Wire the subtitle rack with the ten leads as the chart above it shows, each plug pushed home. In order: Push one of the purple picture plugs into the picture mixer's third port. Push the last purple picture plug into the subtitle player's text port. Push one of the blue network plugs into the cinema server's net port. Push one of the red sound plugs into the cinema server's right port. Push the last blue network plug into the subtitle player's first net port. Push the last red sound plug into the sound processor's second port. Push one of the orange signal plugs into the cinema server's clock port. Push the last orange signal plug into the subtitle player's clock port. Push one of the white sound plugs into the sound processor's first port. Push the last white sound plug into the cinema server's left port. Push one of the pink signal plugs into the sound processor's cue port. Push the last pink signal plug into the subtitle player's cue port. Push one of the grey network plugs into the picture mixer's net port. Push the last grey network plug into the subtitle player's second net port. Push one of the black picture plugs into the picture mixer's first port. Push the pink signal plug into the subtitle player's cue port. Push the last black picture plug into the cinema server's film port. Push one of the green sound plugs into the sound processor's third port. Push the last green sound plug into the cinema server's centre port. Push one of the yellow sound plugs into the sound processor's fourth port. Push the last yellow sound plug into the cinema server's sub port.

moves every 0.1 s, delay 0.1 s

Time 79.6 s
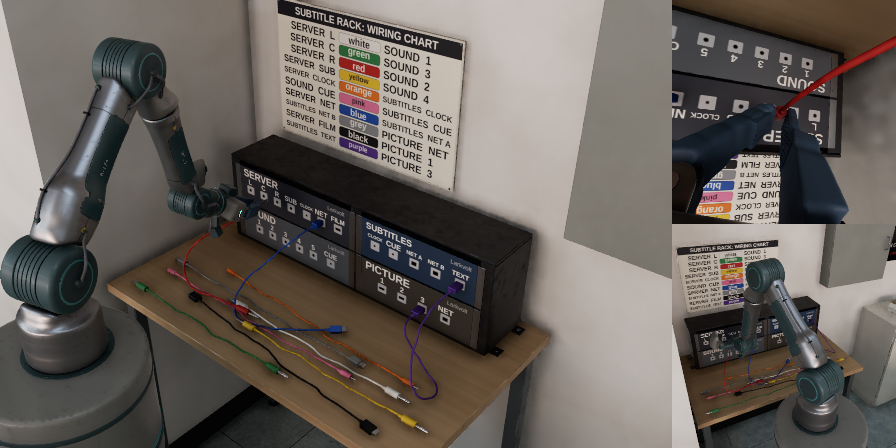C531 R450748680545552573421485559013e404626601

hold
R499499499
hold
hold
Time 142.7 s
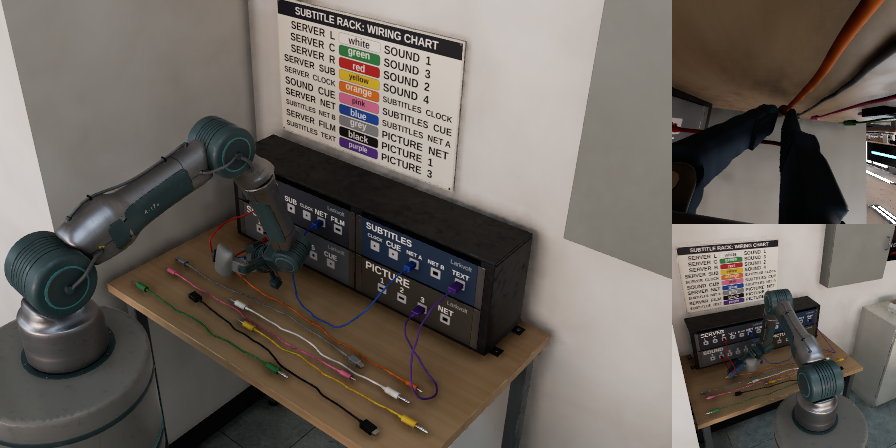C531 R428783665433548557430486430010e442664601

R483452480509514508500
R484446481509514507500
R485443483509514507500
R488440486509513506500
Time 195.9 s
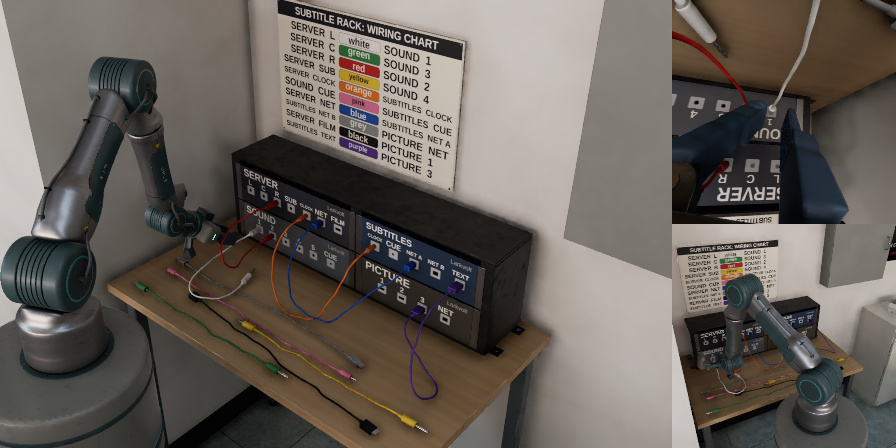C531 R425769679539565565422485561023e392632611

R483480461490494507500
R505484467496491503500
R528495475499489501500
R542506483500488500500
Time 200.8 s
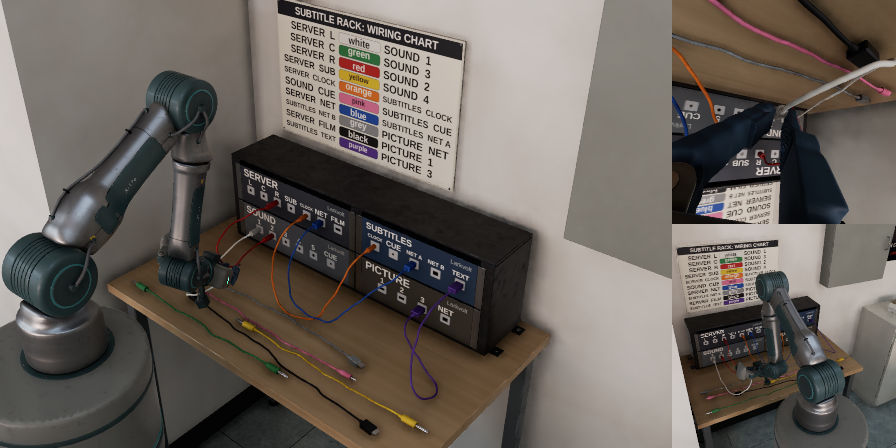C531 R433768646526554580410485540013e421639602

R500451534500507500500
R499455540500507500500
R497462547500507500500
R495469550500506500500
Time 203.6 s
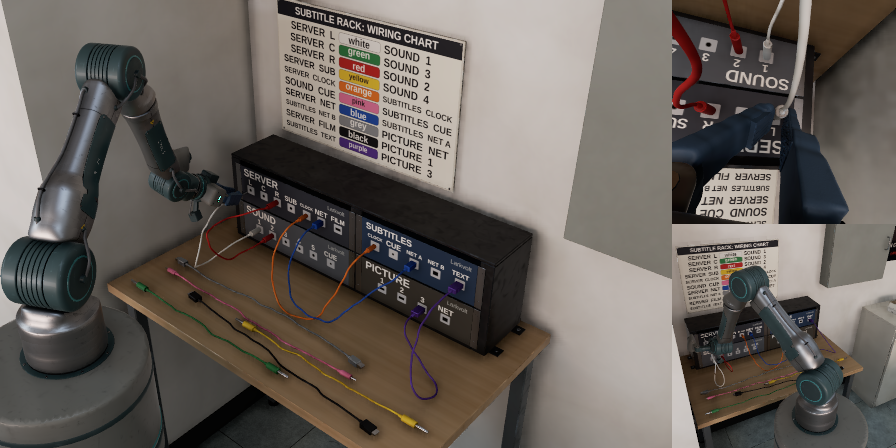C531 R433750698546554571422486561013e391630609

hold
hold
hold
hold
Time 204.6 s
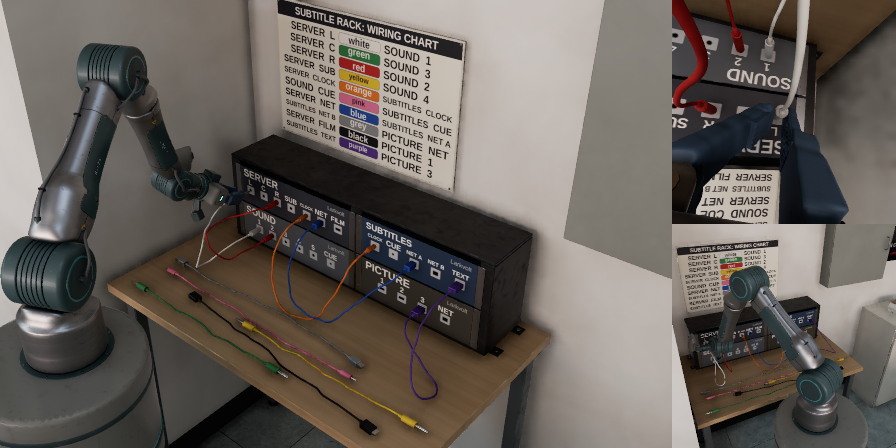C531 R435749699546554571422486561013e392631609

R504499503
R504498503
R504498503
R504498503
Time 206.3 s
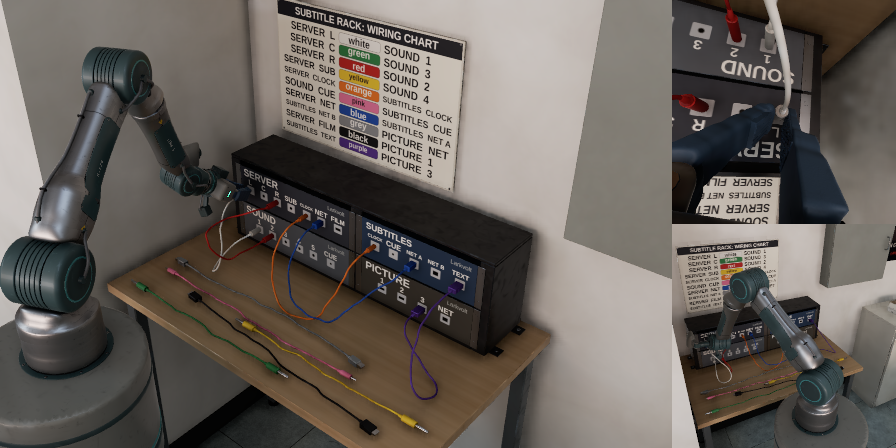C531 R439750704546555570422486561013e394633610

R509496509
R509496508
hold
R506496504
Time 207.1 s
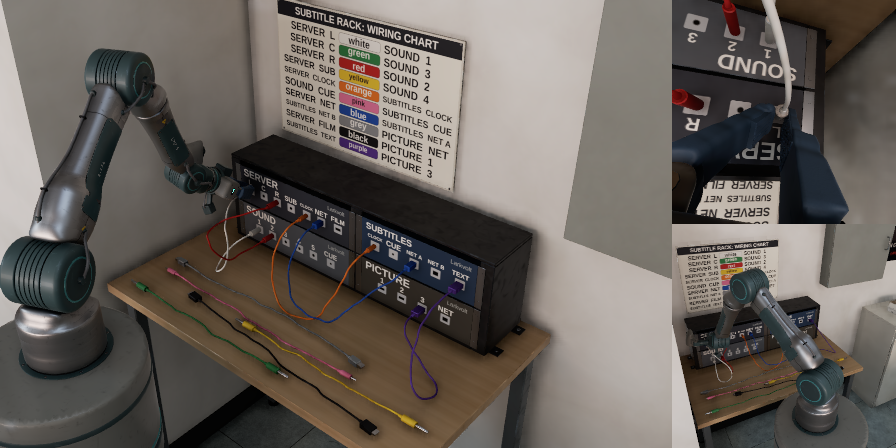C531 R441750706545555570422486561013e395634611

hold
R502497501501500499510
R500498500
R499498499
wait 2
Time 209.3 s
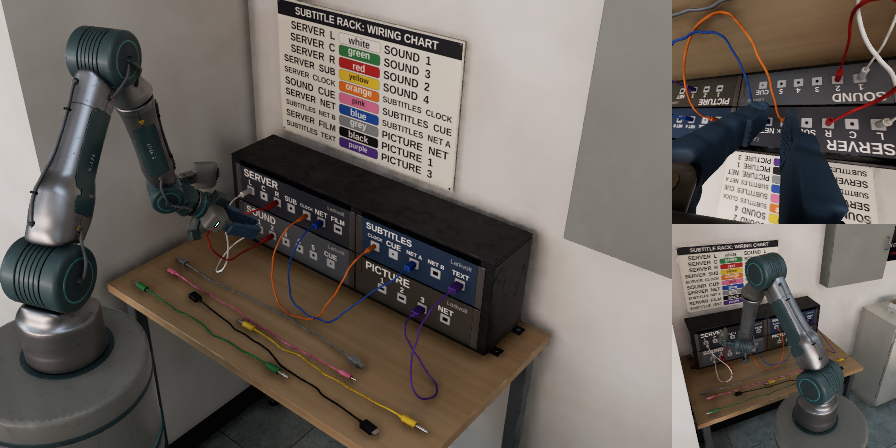C531 R454747647571561535467486593020e397618594

R534512449499519503500
R534512450499519503500
R534512450499519503500
R534513450499519502500
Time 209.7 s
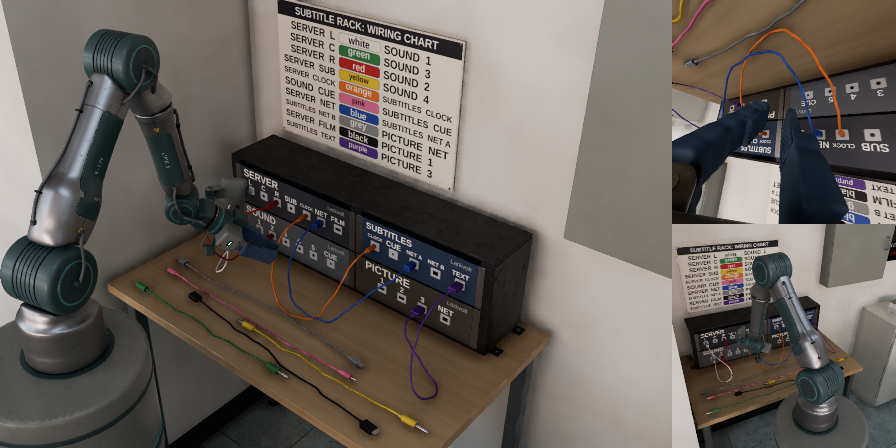C531 R468752627575564516492486599020e406620592

R533513450499519502500
R533513450500519502500
R533513451500519503500
R533514451500519503500
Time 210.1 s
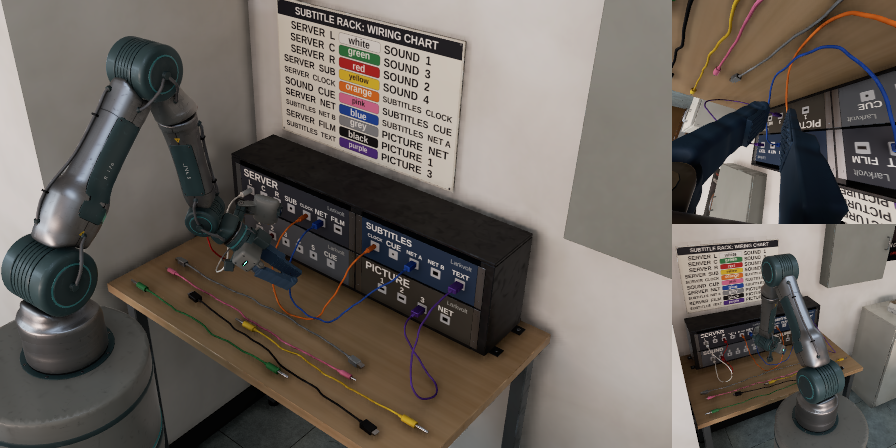C531 R481758608574567496518486597020e417623589

R533514452500519502500
R532515452501519502500
R531516453501519502500
R530518453501518502500
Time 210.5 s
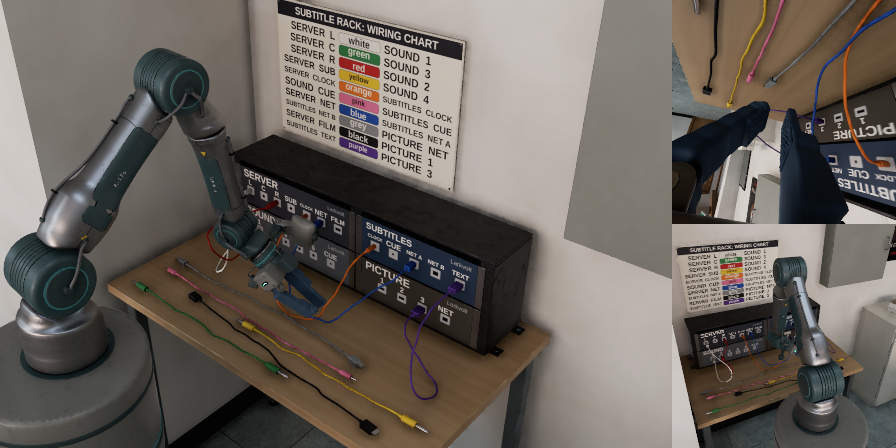C531 R495764588568570478543487589020e430629583

R528521456501518502500
R521521466501516502500
R512520479501512501500
R504512491500507500500
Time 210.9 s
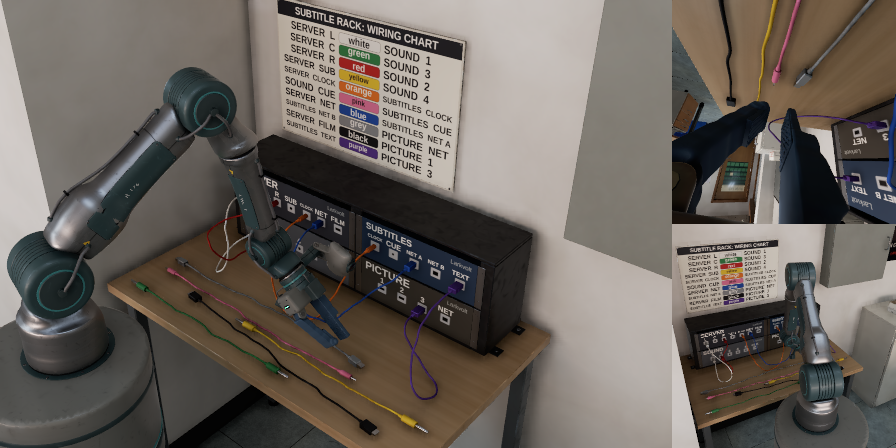C531 R505773573558573464563487577020e441636579

R500504496
hold
R499498499
hold
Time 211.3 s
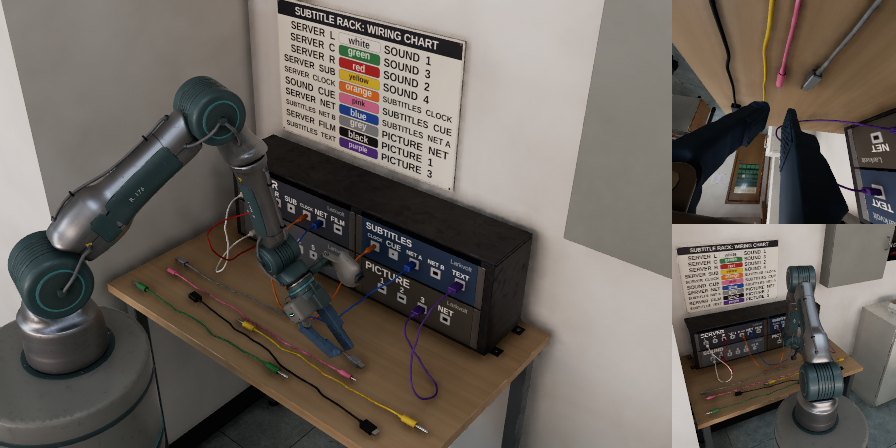C531 R506775571557573461566487574020e442638580

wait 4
R498499500
hold
R498498500
hold
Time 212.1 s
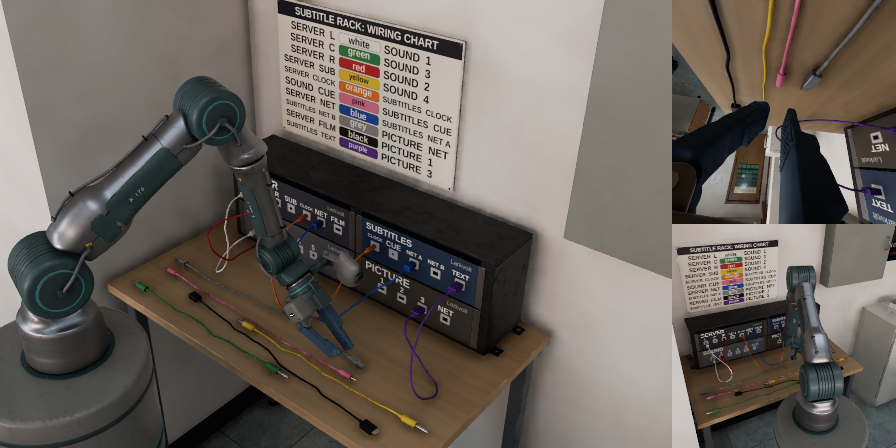C531 R506775571557572461566487574020e442638580

hold
hold
R500510497495499494500
R502521495490498488500
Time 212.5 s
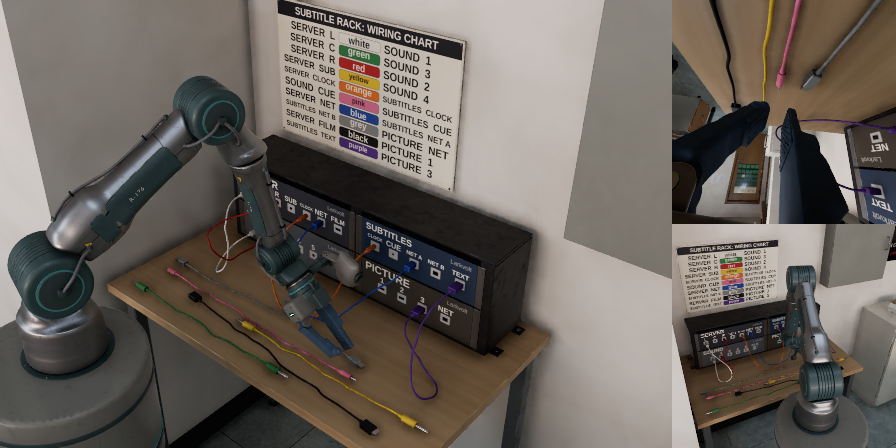C531 R506776571559570460565487574020e442640581

R502527496488497485500
R501521498489497486500
R499515499493498491500
R498511499
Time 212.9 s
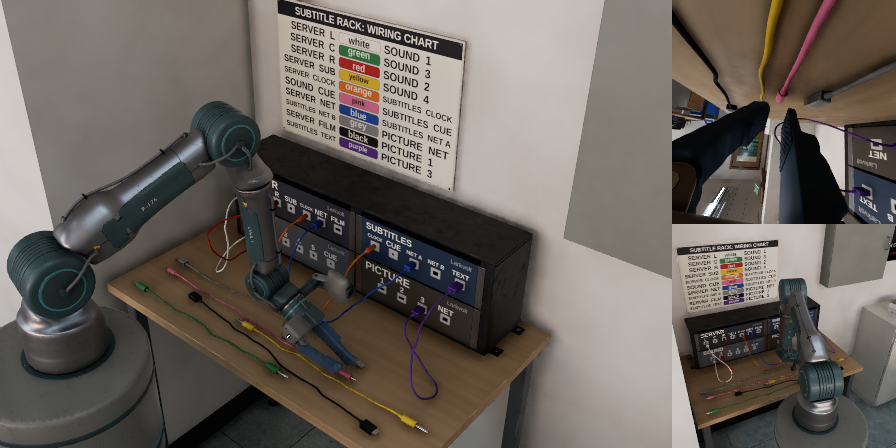C531 R507786570571553454560488579020e447657591

R499505499
hold
R499499500
R499499500500500500495
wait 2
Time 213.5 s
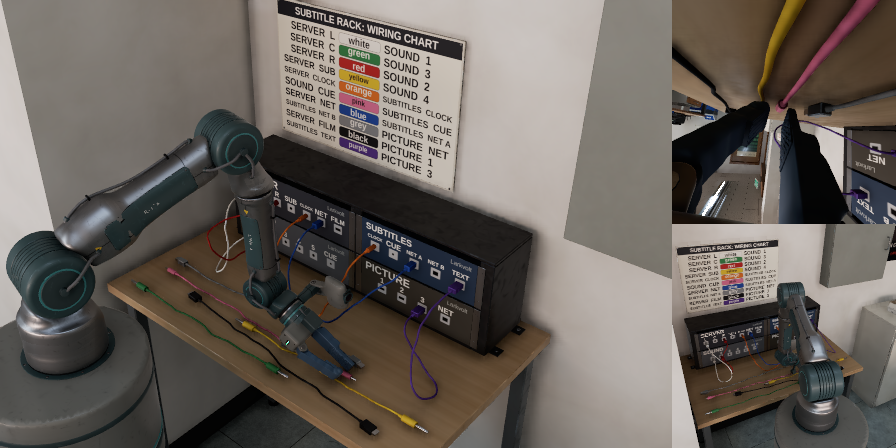C531 R507787570571552454560487579020e448659591

hold
hold
R501498502500497500500
R502499504500495500500
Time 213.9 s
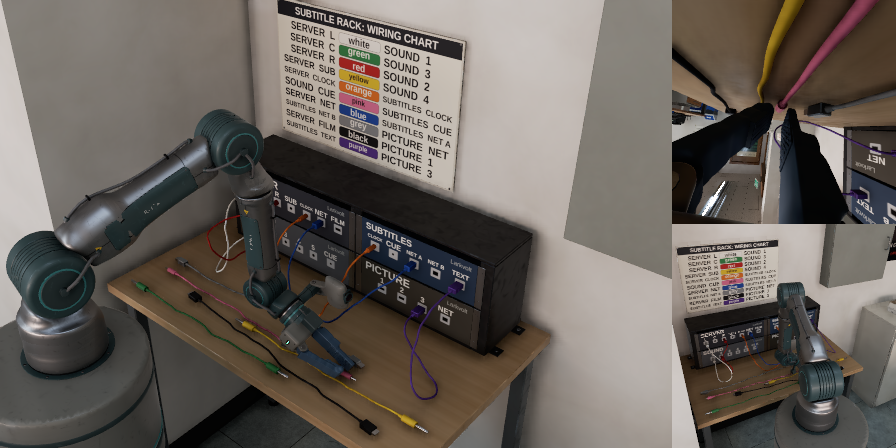C531 R507787570572553455559488580015e448659591

R501502503
R499504501
R499504499
R500504500
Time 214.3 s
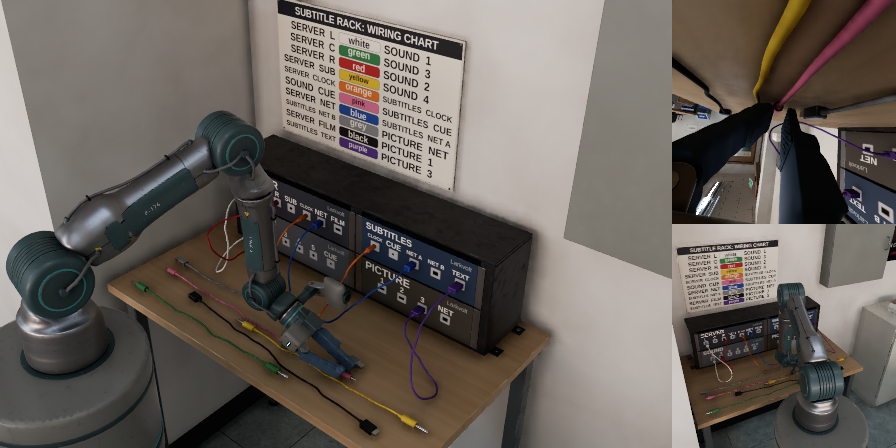C531 R507788571573552457557488581015e448660591

R500503500
R500503500501500500494
hold
hold
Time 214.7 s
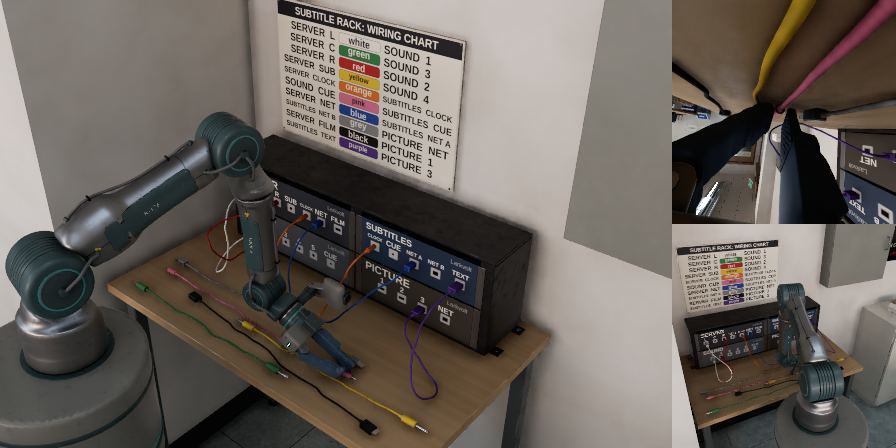C531 R507789571573553457557488581011e448661591

R499501499501500499497
hold
hold
hold
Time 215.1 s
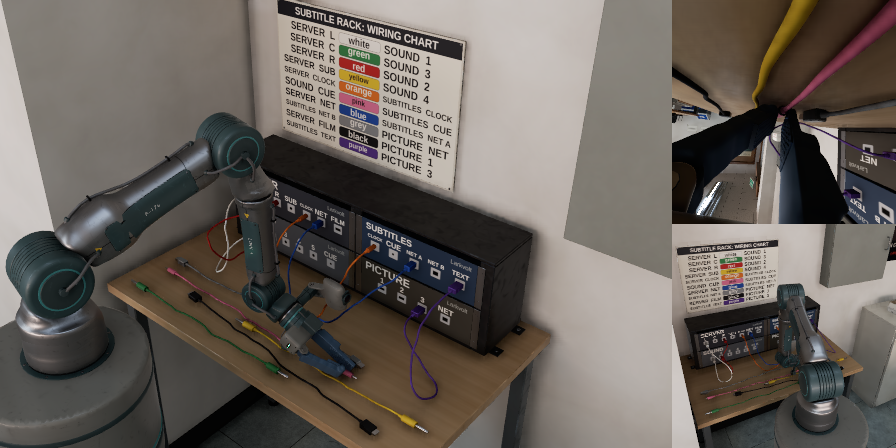C531 R507789571574552457557487581010e448661592

hold
R500493499
R500486499
R499484499
R498488500
R498493500
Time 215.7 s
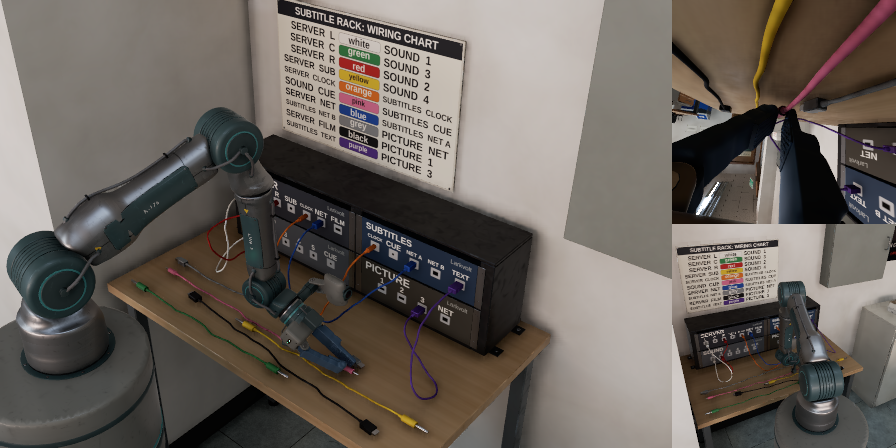C531 R508785571574553457557487581010e447657590

hold
hold
hold
R508492493500493500500
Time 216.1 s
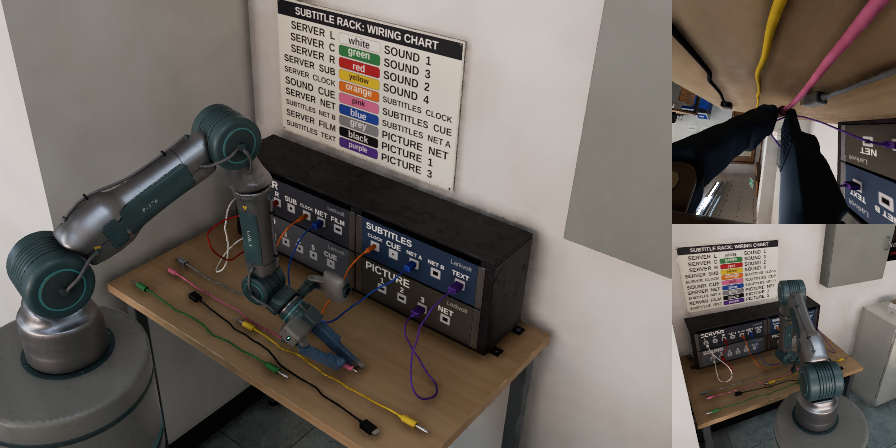C531 R508784571574552457557487581010e447656590

R517484485499487500500
R523470476500483500500
R522460476500481500500
R510450484500480500500
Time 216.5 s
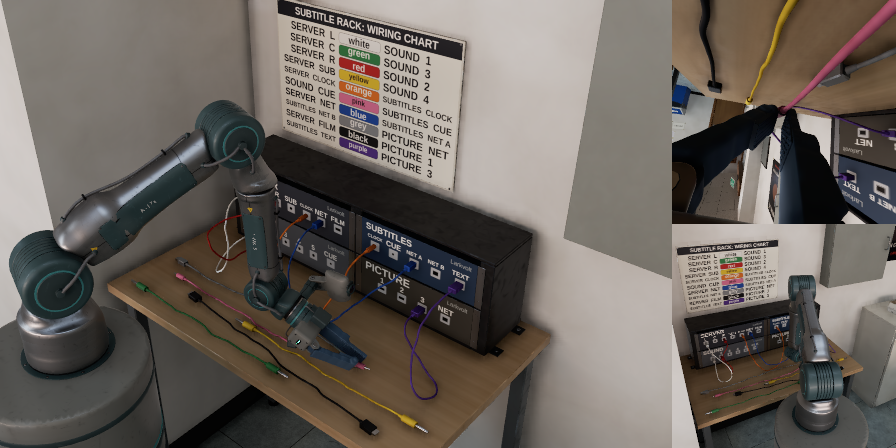C531 R516774564581553474538487591010e450646575

R495447498500481500500
R480452517500481499500
R470463532500481499500
R466477543500481500500
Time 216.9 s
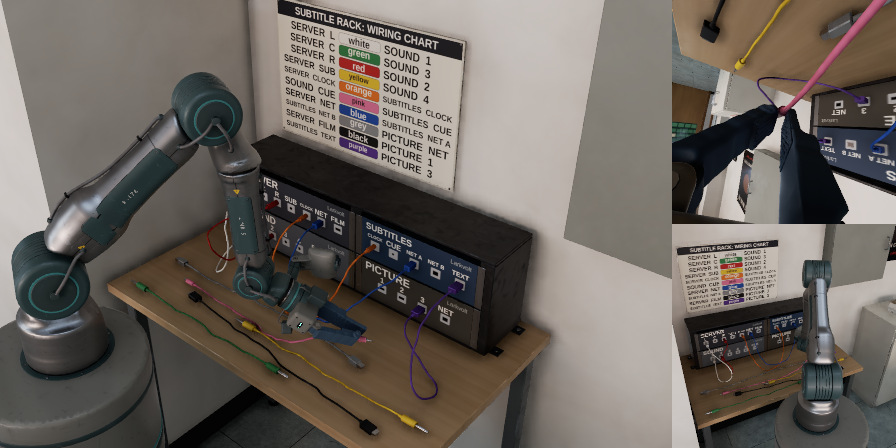C531 R510756569585552496512487598010e440628565

R467486549500481500500
R469494553500481500500
R470500556501480500500
R473506557501480500500
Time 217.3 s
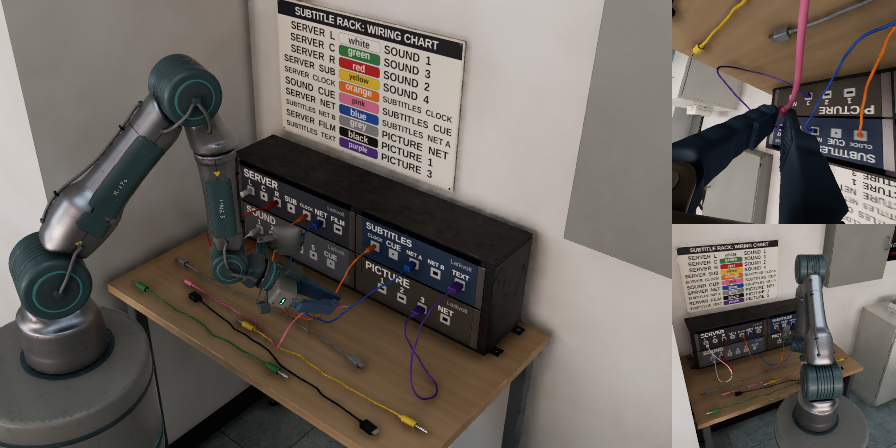C531 R498753589583553519486487598010e433624571

R476510557500480500500
R479514558500480500500
R482517559501480500500
R485521558501480500500
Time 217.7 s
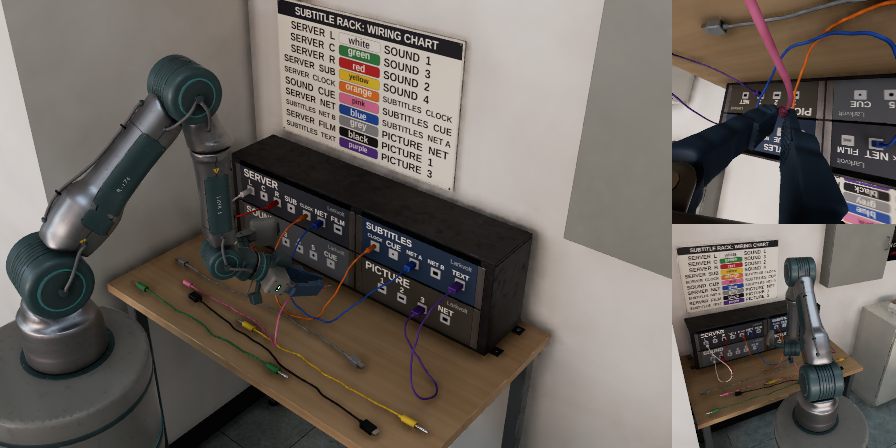C531 R489758613575553540460487591010e432629581

R488523557500480500500
R492525557500480501500
R495526557500480501500
R500527555501481500500
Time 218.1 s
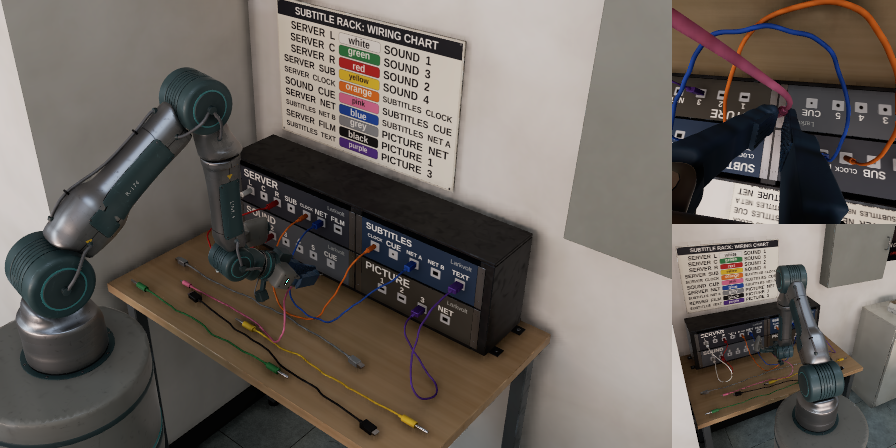C531 R486768635561553559437487577010e436639589

R505526552501481500500
R509521543500483500500
R510513531500486501500
R506506516500492501500
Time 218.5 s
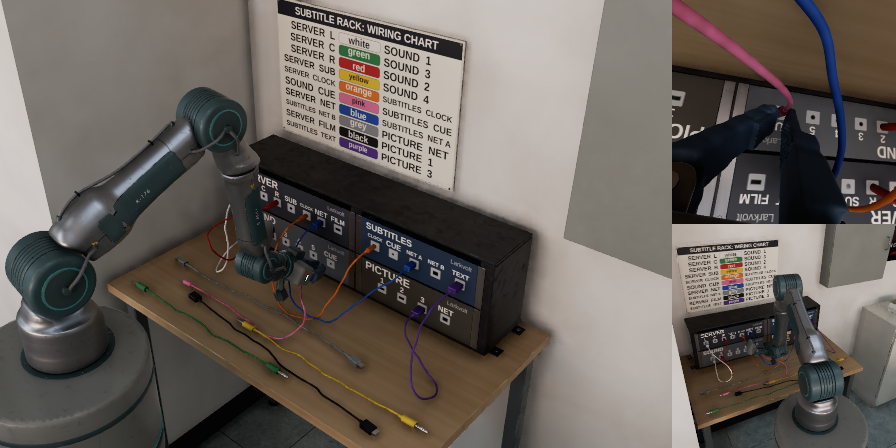C531 R489777653546553571421487560010e441650592

hold
hold
hold
hold
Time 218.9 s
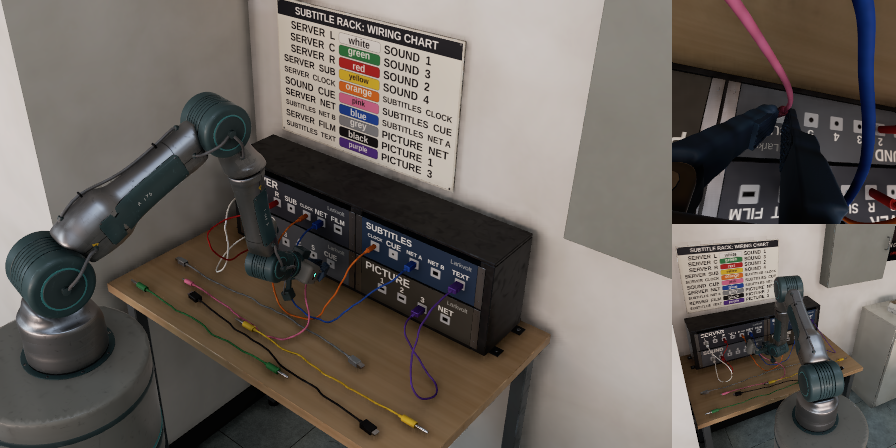C531 R490777654544553572420487558010e442651592

hold
hold
R499498500
hold
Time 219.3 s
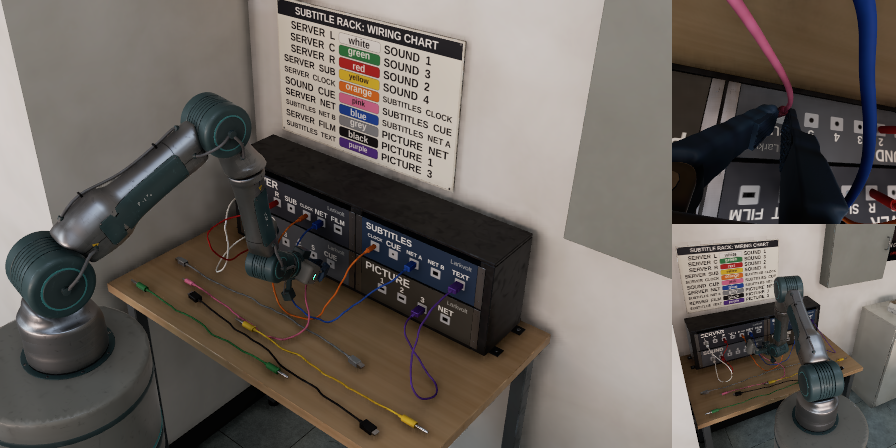C531 R490777654544553572420487558010e442651592

hold
hold
R500499502
R501499503
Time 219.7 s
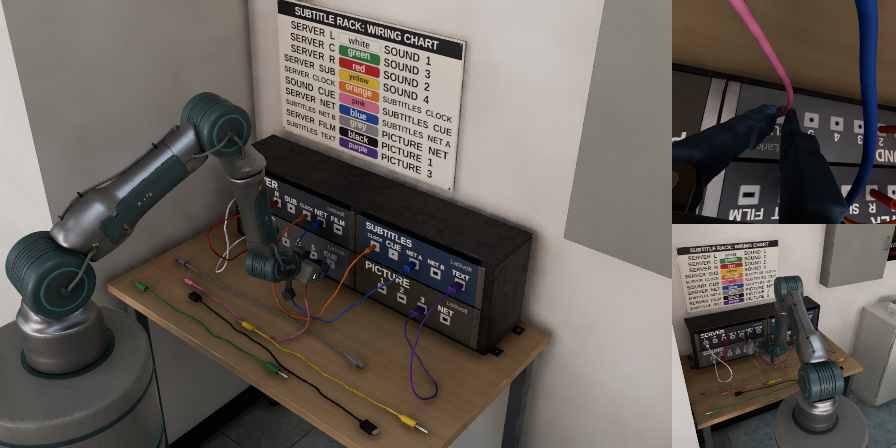C531 R490777655544553572420487558010e442651592

R502499504
R503498504
R503498505
R502498504
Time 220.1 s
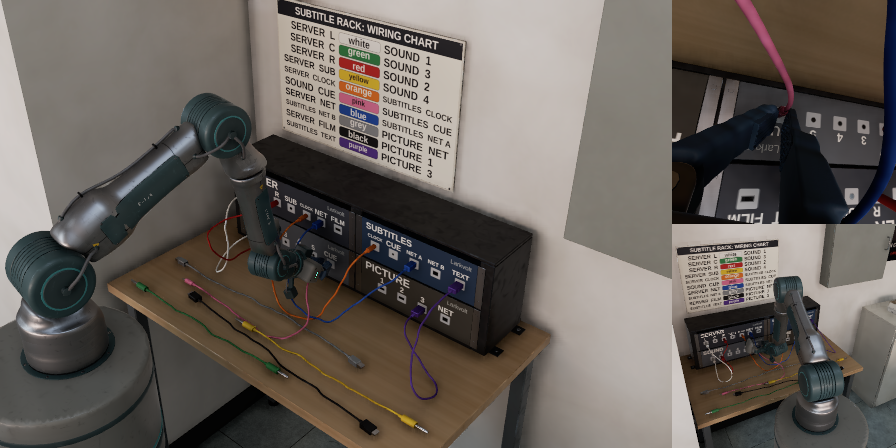C531 R492777657544553572420487558010e442651593

R502498504
R503498505
R503498505
hold
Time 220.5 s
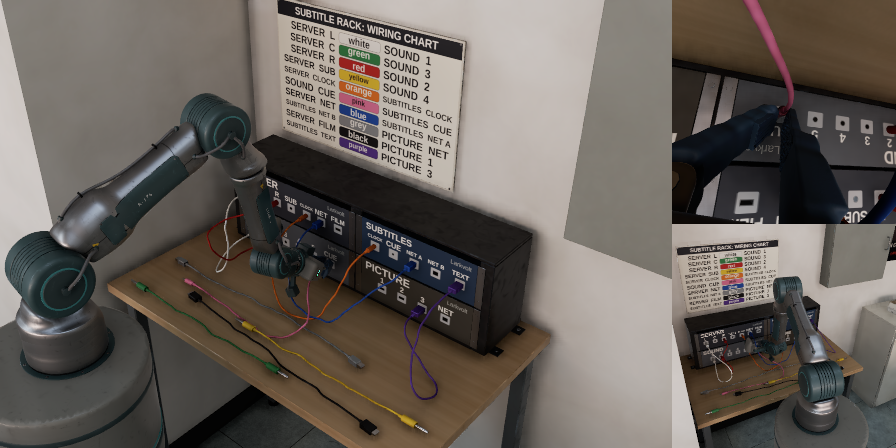C531 R493777658544554572420486558010e442652593

hold
R501498502
R502497503
R504497505
R505497507
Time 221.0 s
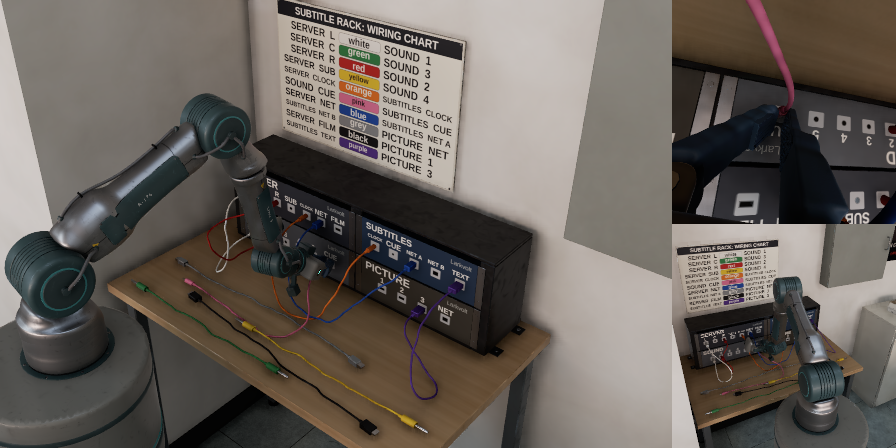C531 R493777658544554572420486558010e442652593

R506497508
hold
hold
hold
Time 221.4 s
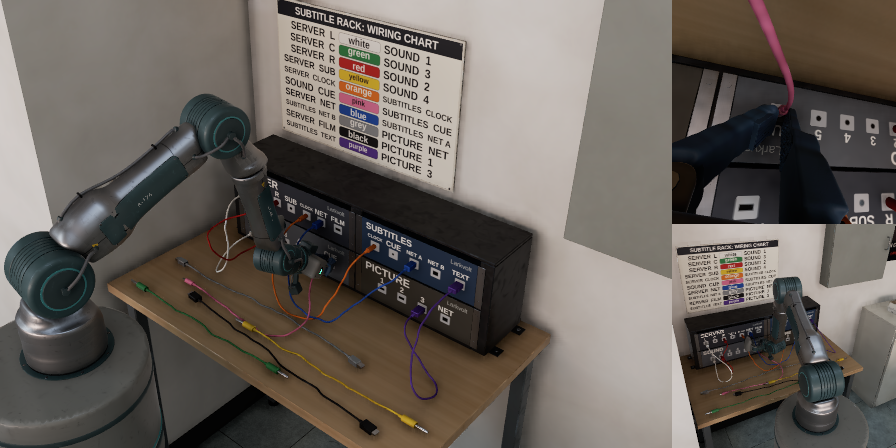C531 R494777659544554572420486558009e442652593

R503497505506500494500
R503496505510500491500
R503496504509500492500
hold
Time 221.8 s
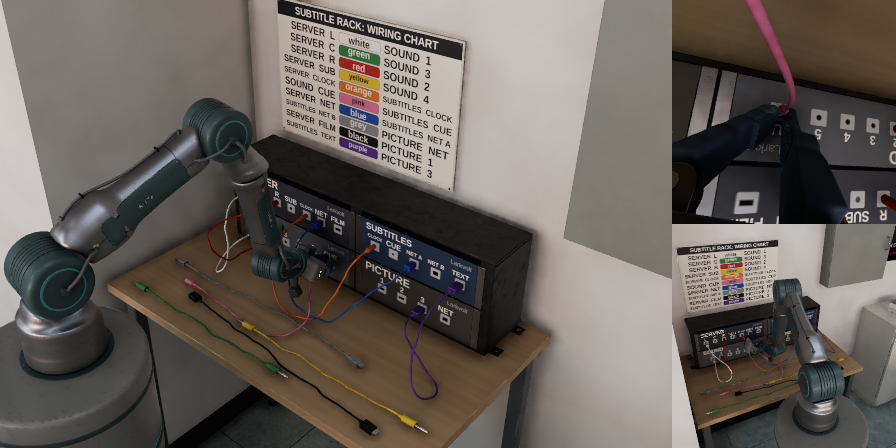C531 R494777660547545576419487557009e444656594

hold
R502498503501500499497
R502498503501500499497
R502498503501500500497
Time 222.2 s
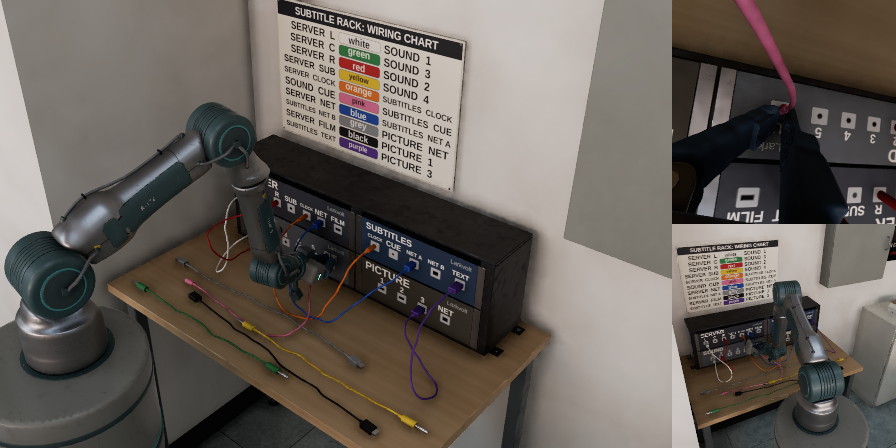C531 R494777660548543577419488557008e444657595

R502498503500500500497
hold
hold
R500498502500500499508
R498498501500500499512
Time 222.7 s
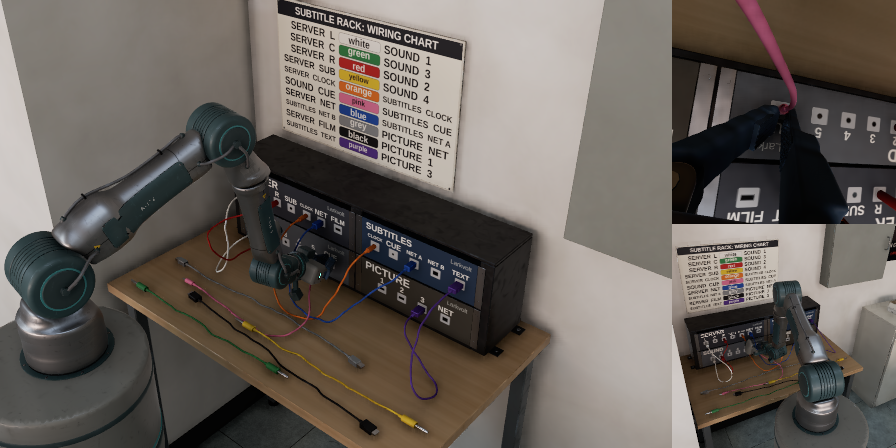C531 R494777660547543577419488557008e444657594

hold
R498498500
hold
R497498498
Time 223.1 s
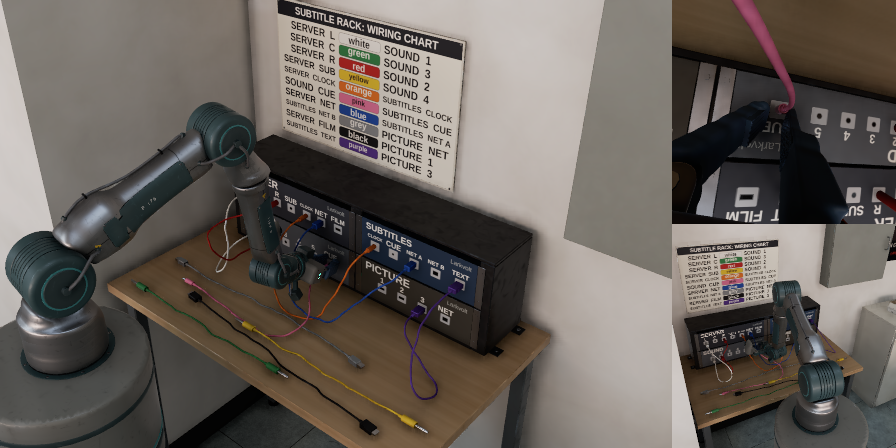C531 R494777660548543577419488557020e444657595

R490494491
R481490481
R471486469500500501500
R465485460498500502500
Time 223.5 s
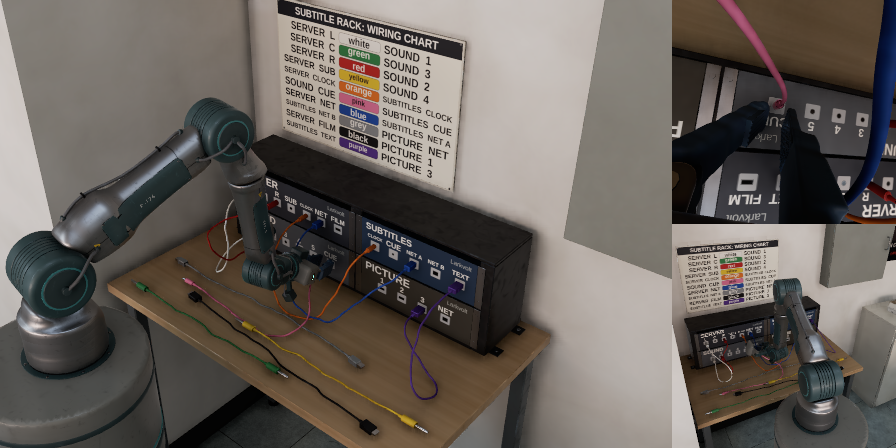C531 R487774653547543577419488557020e443652592

R462484456493499505500
R461484456487498509500
R461483456484497511500
R462482458485496511500
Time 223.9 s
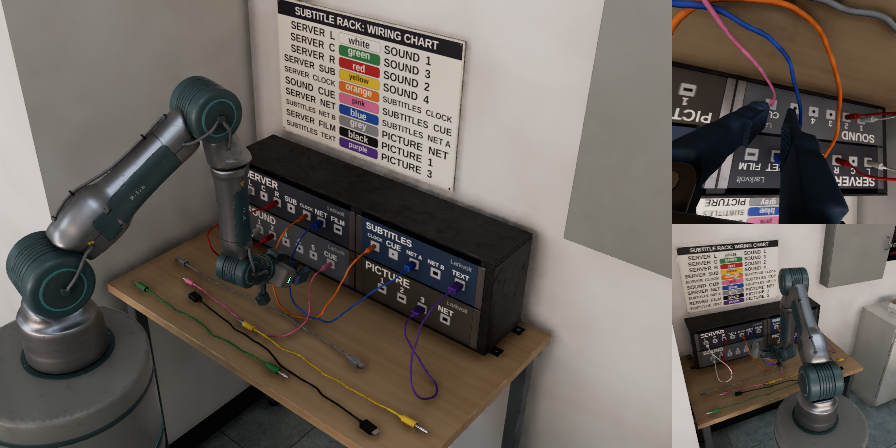C531 R472767635541558570419488557020e436635583

R462482471489491507500
R462484487494486504500
R460490503497482502500
R459495512499479501500
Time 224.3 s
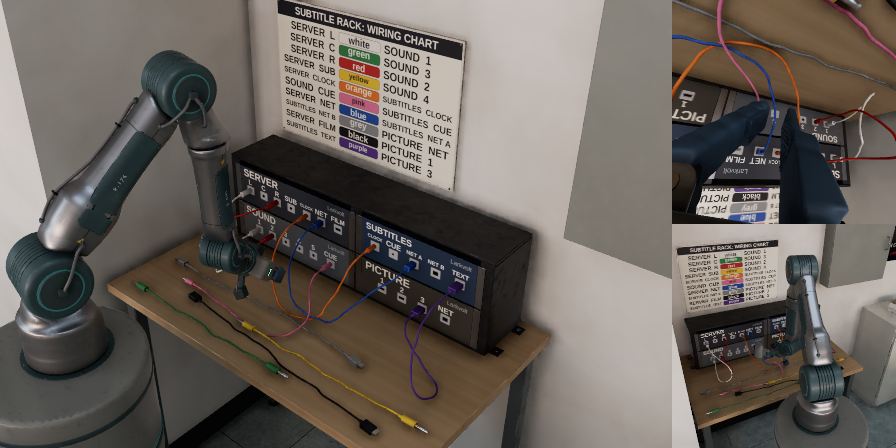C531 R457761629525567569411488544020e429623576

R458499517499478501500
R459501518499478501500
R459502519499479501500
R460503520498479501500
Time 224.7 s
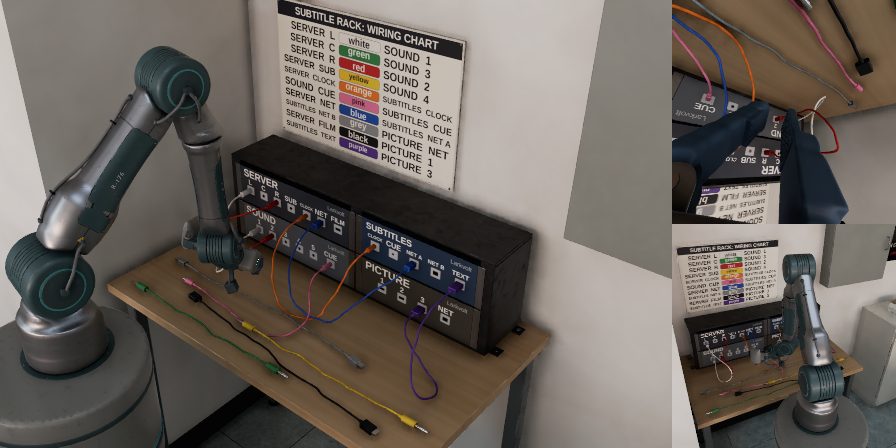C531 R441762636504569573402487517020e426623579

R460504520498479501500
R461504521499478500500
R461506520499478500500
R462506520499479501500
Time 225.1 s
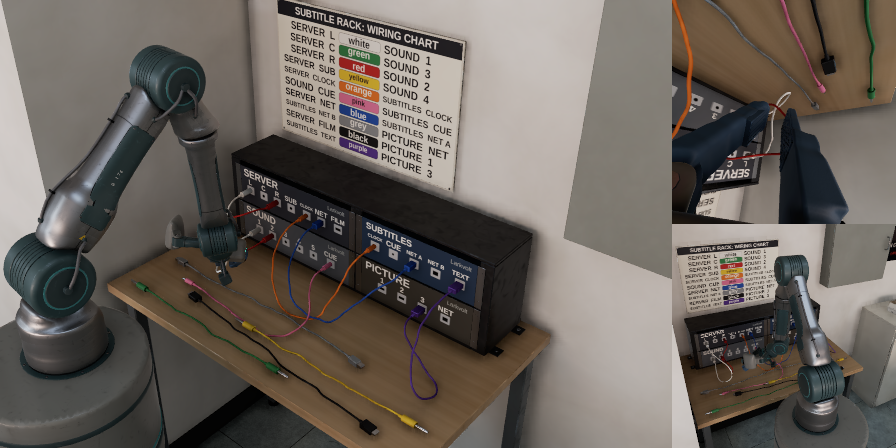C531 R426764644482570569402487488020e423625586

R462508519499479501500
R462509519499479500500
R464513518499479500500
R467516517499480500500
